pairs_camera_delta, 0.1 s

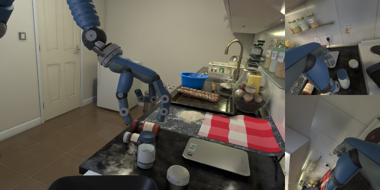R -146 110 244, 49 -28 82, 87 19 -46, 154, tips 26 -17 196, 37 167 199, 7 168 200, -22 168 194. L 7 70 665, 9 100 1, -99 9 -6, 78, tips 27 -23 198, 41 -127 199, 11 -127 199, -18 -64 106. Camera 401, 8 -96 -28

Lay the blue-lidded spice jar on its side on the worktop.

R: position x=+0 y=+0 z=+0 rotation rx=-0.1 ry=+0.0 rz=+0.0 thumb thumb_x=+0 thumb_y=+0 thumb_z=+0 middle middle_x=+0 middle_y=+0 middle_z=+0 | L: position x=+2 y=+5 z=-3 rotation rx=-3.3 ry=-7.5 rz=+3.3 thumb thumb_x=+0 thumb_y=+0 thumb_z=+0 index index_x=+0 index_y=+0 index_z=+0 middle middle_x=+0 middle_y=-1 middle_z=+0 ring ring_x=+0 ring_y=-1 ring_z=-1
